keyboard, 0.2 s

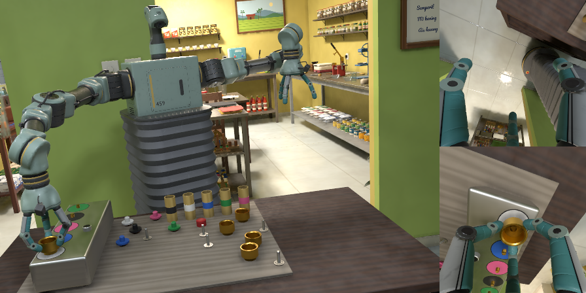R -475 435 959, 0 100 0, -99 0 12, 40, tips 0 -27 146, 26 13 146, -24 14 146. L 271 224 1634, -1 100 0, -53 0 -85, 142, tips 0 82 147, 71 -41 147, -71 -41 147. Base. Camera 561, -2 23 97, 100 10 0

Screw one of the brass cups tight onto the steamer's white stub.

R> e22 x15
